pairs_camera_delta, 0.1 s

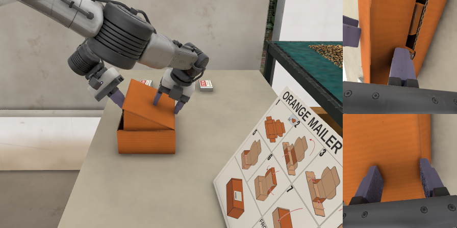R -13 -32 1013, -40 69 60, 91 37 18, 60. L -153 -36 1017, 65 74 17, -75 59 31, 0. Base. Camera 539, 1 -89 -46

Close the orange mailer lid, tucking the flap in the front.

R: position x=-5 y=+6 z=+3 rotation rx=+0.6 ry=+2.2 rz=-4.4 grip=-1 | L: position x=-3 y=+4 z=+2 rotation rx=+0.0 ry=+0.1 rz=-0.2 grip=+1 | base forward=+0 left=+0 turn_left=+0.0
